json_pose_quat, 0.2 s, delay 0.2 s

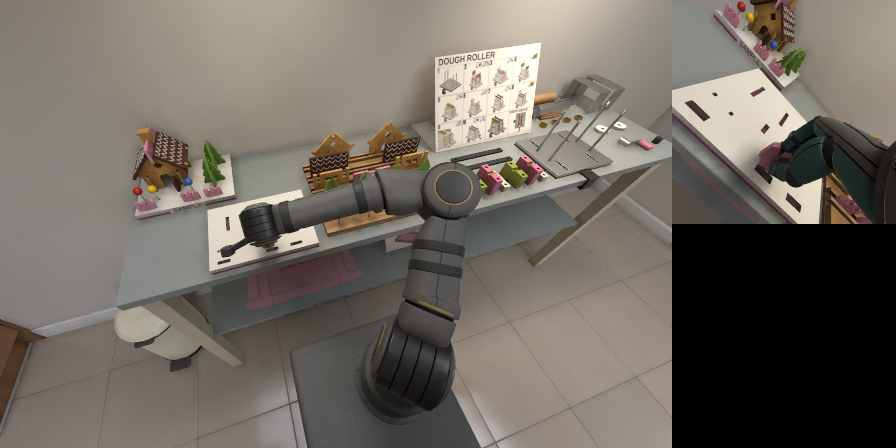R 429 183 918, 0 0 -100, 100 0 0, 3, tips 13 30 104, 18 45 105, 4 46 104. Base. Head -18 52. Camera 11 136 1472, 59 -19 -79, -31 -95 0
{"arm": {"position": [0.429, 0.183, 0.918], "rotation": [0.001, 0.708, 0.706, 0.000], "gripper": 0.003, "thumb": [0.013, 0.030, 0.104], "index": [0.018, 0.045, 0.105], "middle": [0.004, 0.046, 0.104]}, "base": [0.000, 0.000, 0.000], "head": [-0.314, 0.907]}

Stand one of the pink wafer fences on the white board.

{"arm": {"position": [0.427, 0.180, 0.914], "rotation": [0.010, 0.712, 0.702, 0.011], "gripper": 0.000, "thumb": [0.014, 0.041, 0.100], "index": [0.017, 0.039, 0.102], "middle": [0.004, 0.042, 0.102]}}
